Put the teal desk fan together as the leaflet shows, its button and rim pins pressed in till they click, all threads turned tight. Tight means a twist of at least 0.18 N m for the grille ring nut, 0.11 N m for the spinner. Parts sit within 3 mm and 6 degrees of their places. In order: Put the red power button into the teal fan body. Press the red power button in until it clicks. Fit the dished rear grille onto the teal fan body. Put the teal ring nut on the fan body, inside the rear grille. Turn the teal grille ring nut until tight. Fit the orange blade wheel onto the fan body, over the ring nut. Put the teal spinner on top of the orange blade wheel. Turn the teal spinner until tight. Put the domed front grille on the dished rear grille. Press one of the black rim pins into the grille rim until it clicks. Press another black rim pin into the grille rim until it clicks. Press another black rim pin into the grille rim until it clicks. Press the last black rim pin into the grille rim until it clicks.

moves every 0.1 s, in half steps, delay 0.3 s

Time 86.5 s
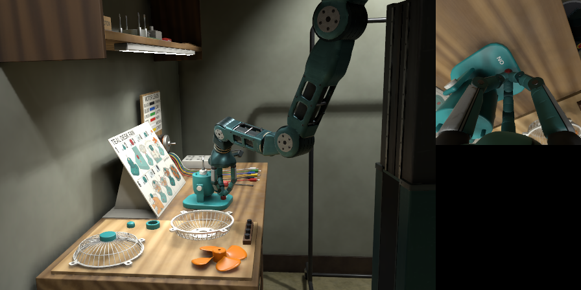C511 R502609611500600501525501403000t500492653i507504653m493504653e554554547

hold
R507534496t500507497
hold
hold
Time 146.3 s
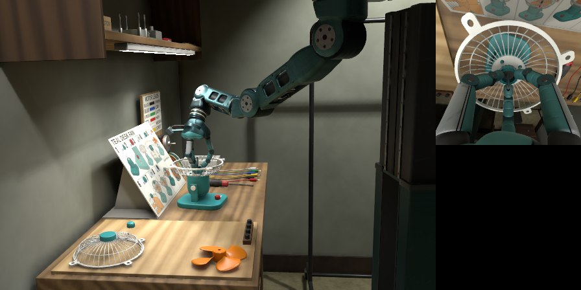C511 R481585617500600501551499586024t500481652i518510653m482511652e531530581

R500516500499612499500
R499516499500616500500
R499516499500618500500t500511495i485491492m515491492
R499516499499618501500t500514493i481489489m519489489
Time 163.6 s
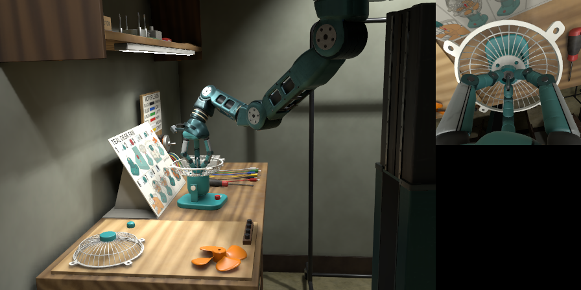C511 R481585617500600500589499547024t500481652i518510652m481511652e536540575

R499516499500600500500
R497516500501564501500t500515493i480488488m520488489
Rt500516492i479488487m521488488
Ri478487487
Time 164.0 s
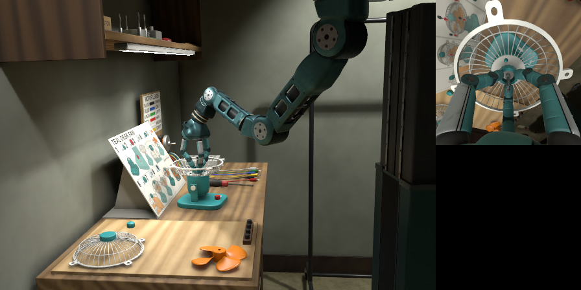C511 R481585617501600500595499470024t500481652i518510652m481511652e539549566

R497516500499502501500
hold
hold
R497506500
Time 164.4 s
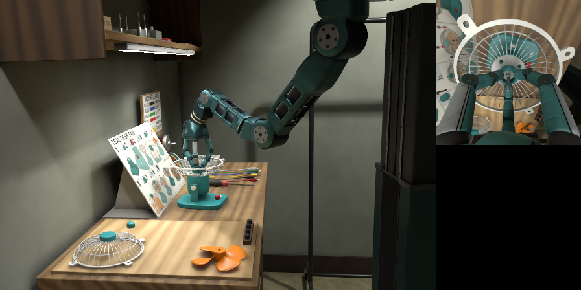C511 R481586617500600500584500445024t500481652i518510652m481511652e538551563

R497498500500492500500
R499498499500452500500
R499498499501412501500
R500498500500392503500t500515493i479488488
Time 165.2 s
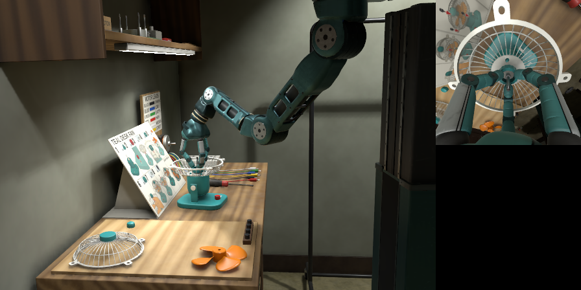C511 R481585617501600500599499487024t500481652i518510652m482511652e539548569

R500498500497394500500t500514493i481489489m519489489
R499506499499434499500m519489490
R499512499500488500500t500513494i482489490m518490490
R499514499500546500500
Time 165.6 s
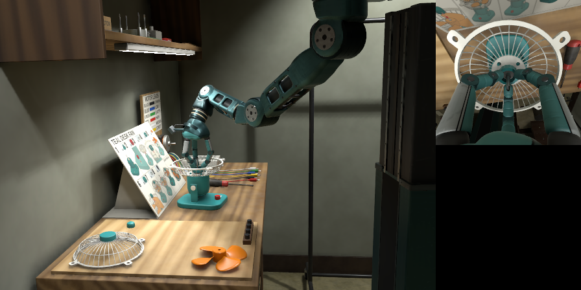C511 R481585617500600501566500575024t500481652i518510653m482511652e533534579

R500516500500590500500
R500516500500612500500
R500516500500618500500
R499516499500618500500
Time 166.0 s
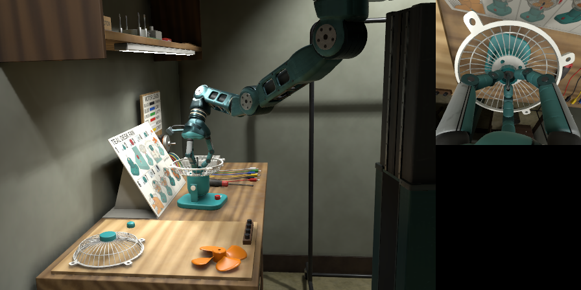C511 R481585617500600501555500584024t500481652i518510652m481511652e531530581

R499516499499618501500
R499516499499618501500
R499514499500610500500
R499506499501568501500
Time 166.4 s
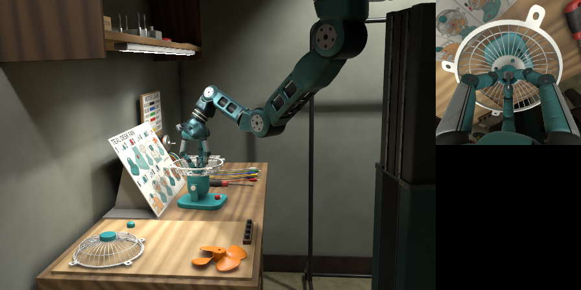C511 R481585617501600501599499516024t500481652i518510652m481511652e538545571

R499500499501516501500
R499498499500458500500
R499498499500412500500
R500498500499392501500
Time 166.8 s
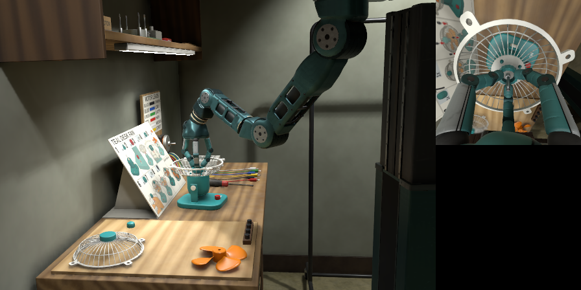C511 R481585617501600500586499449024t500481652i518510652m481511652e538551564

R500498500499388501500
R500498500499386501500
R500498500500386500500
R500498500500386500500
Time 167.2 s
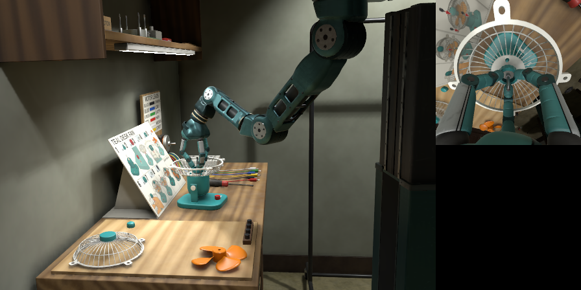C511 R481585617501600500600499498024t500481652i518510652m482511652e539547569

R500500500499394501500
R499506499499436501500
R499514499500486500500i482490490m517490491
R499516499500544500500
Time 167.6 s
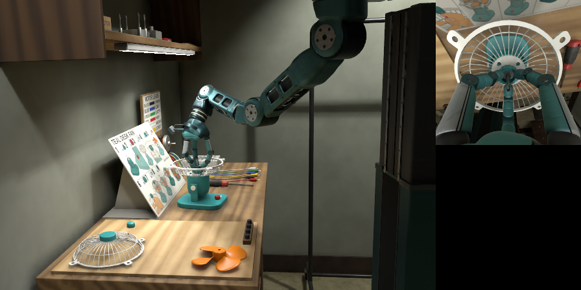C511 R481585617501600501566499575024t500481652i518510653m481511652e533534579

R500516500499590499500
R500516500499612499500
R500516500500618500500
R500516500500618500500m518490490
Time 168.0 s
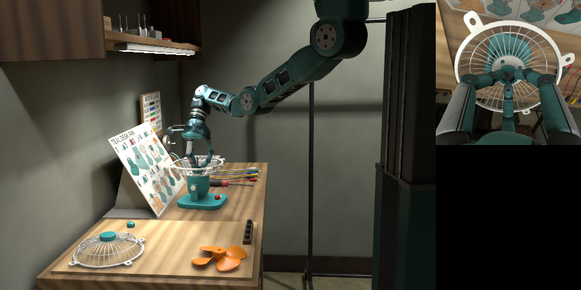C511 R481585617500600501548499588024t500481652i518510652m481511652e531530581

R499516499499618501500
R499516499500618500500
R499514499501610501500
R499508499501568501500t500514494i481489490m519489490
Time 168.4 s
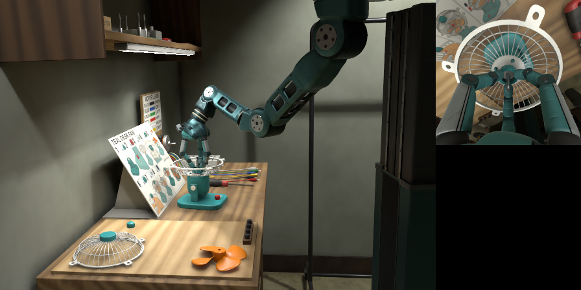C511 R481585617501600500599499515024t500481652i518510652m481511652e538545571

R499500499501516501500
R499500499500458500500
R500500500499412501500t500513494i483490490m517490491
R500500500499392501500t500511495i485491492m515491492
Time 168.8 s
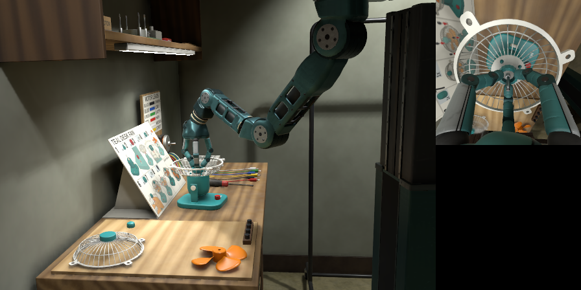C511 R481585617500600500586500449024t500481652i518510652m481511652e538551564

R500500500500388500500t500509496i487492494m513493494
R500500500500386500500t500508496i488493494m511493494
R500500500499386501500t500507497i489494495m510494495
R500500500499384501500i490494495
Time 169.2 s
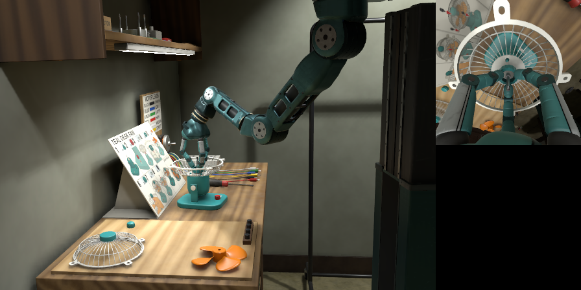C511 R481585617501600500600499498024t500481652i518510653m482511652e539547569

R500502500500392500500
R499508499500434500500
R499514499499486499500
R500516500499544499500
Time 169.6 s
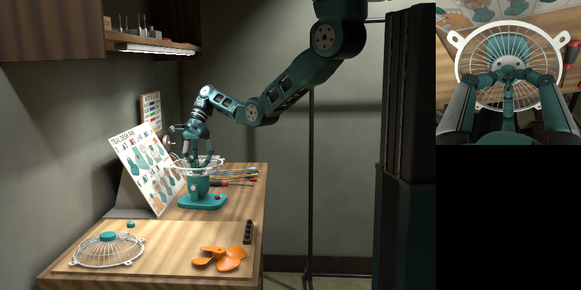C511 R481585617500600500574500567024t500481652i518510653m482511652e533534579

R500518500500588500500t500509496i487493494m512493494
R500518500500608500500i486492493m513492493
R500518500500614500500t500510495i485491492m515492492
R499518499500618500500t500511495i484491492m516491492
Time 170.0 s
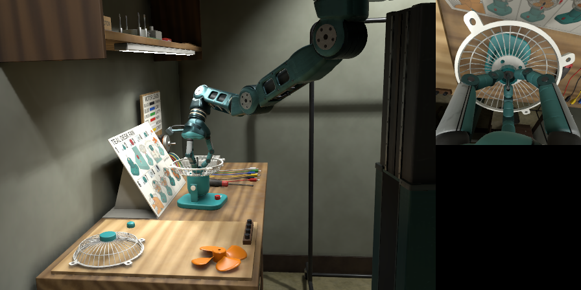C511 R481585617500600500554500584024t500481652i518510652m481511652e531530581

R499518499499618501500t500513494i482490490m518490491
R499516499499616501500t500515493i479488488m520488489
R499516499500612500500
R499516499501576501500m521488488
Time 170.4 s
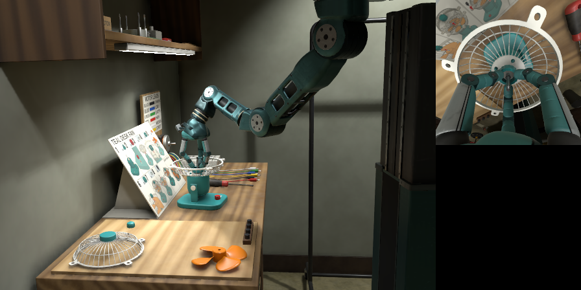C511 R481585617501600501599499517024t500481652i518510652m481511652e538545571

hold
hold
hold
R497506500
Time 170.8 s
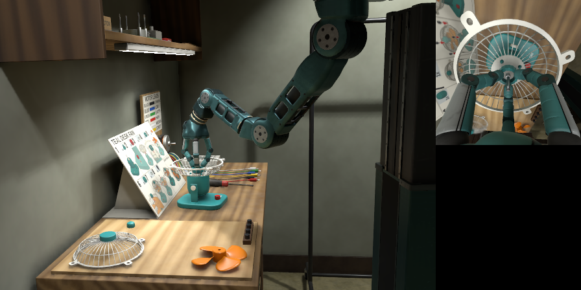C511 R481586617500600501585500447024t500481652i518510652m481511652e538551564

R497498500499492501500
R499498499499454501500
R499496499500412500500i480488489m520489489
R500496500500392500500
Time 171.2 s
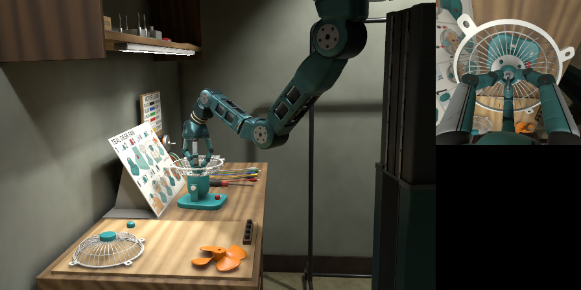C511 R481586617500600501584500445024t500481652i518510652m481511652e538551563

R500498500499386501500
R500498500499386501500t500513494i482489490m518490490
R500498500499386501500i483490490m517490491
R500498500499386501500t500512494i483490491m516491491
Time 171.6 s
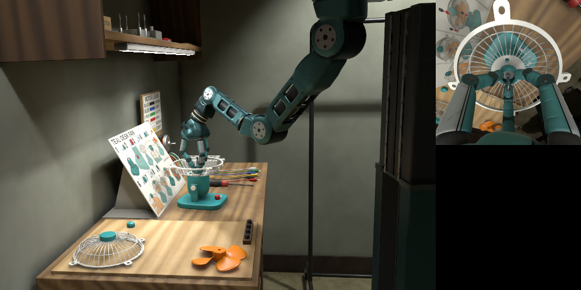C511 R481585617502600500600498498024t500481652i518510653m482511652e539547569

R500498500499394501500t500512495i484491492m516491492
R499506499499436501500t500511495
R499512499500488500500
R499514499500546500500i485491492m515491492
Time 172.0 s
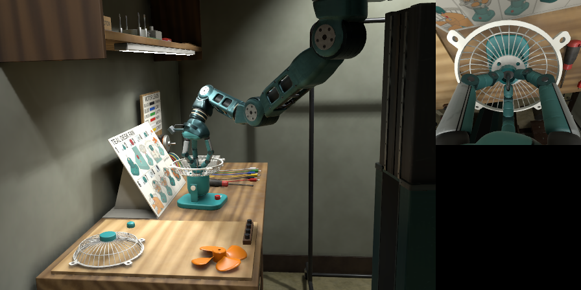C511 R481585617500600501566499575024t500481652i518510653m481511652e533534579

R500516500499590499500t500510495
R500516500499610499500m514492493
R500516500500616500500
R499516499500620500500t500512495i483490491m517490491
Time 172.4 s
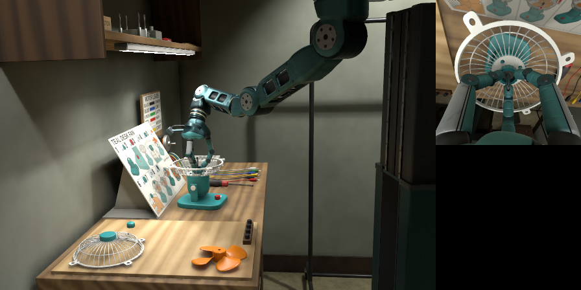C511 R481585617500600501548499588024t500481652i518510653m481511652e532530581

R499516499499618501500t500514493i481489489m519489489
R499516499500618503500t500515493i480488488m520489489
R499514499501610501500
R499506499501568501500
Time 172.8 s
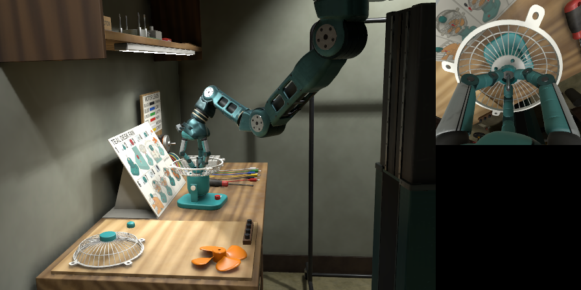C511 R481585617501600500599499515024t500481652i518510652m481511652e538545571

R497500500500516500500
R499498499500458500500
R500498500500412503500
R500498500500390503500t500514493i481489489m519489489
